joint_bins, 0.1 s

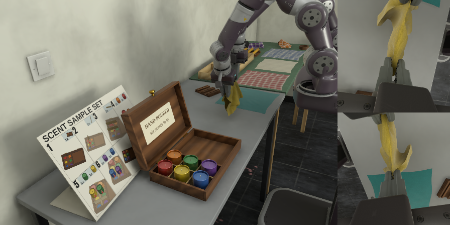R joints -38 32 7 93 0 48 -53, 403 83 208, 0 0 -100, 100 2 0, 3. L joints 14 21 20 110 36 39 -133, 403 186 168, 1 -38 -92, -100 -2 -1, 10. Torso joints 726. Base. Camera -5 1253 650, 50 -74 -45, -85 -53 -6

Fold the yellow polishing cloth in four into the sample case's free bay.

128 128 128 128 128 128 128 15 130 131 130 126 135 130 120 14 128 128 128 128
